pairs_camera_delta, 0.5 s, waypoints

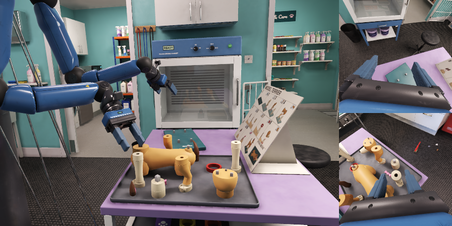R -114 96 735, 54 76 -35, -70 18 -69, 50. L -15 -115 1235, 45 48 76, 83 9 -55, 94. Base. Camera 393, -4 -98 -22

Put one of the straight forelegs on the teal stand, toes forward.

R: position x=+19 y=+46 z=-7 rotation rx=+0.1 ry=+0.0 rz=+0.1 | L: position x=+1 y=+0 z=+0 | base forward=+0 left=+0 turn_left=+0.0
